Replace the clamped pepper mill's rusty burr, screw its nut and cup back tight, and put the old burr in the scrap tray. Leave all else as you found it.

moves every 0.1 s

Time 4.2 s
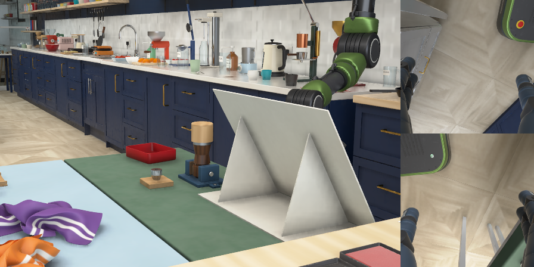C511 R577603605500600500438500422126t500425646i512574647m488574647e616516654 L646603514500600500562500578126t500575645i512426647m488426647e683508560

R501499501 L501499501
R501497501 L501496501e499496499
R501490500e499490499 L501489501e499489499
R500481500e499481499 L500481501e499481499
R500473500e499476499 L500474501e499475499
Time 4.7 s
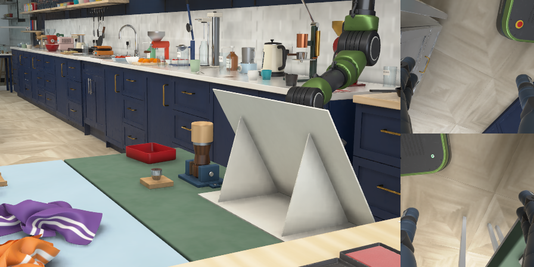C511 R577601604500600500438500422126t500425646i512574647m488574647e616514654 L646600514500600500562500578126t500575645i512426647m488426647e683505560

R500471501e499473499 L500472501e499472499
R501475501e499474499 L501475501e498473498
R501484501e499482498 L501483500e498480497
hold
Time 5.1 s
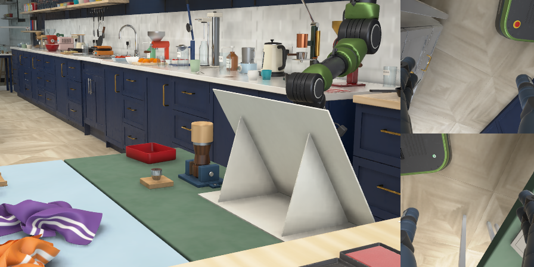C511 R577593605500600500438500422126t500425646i512574647m488574647e616505654 L646593514500600500562500578126t500575645i512426647m488426647e683497560

hold
hold
R496499502500508500500t500502500i500498500m500498500
R491498505500516500500t500511500i500489500m500489500
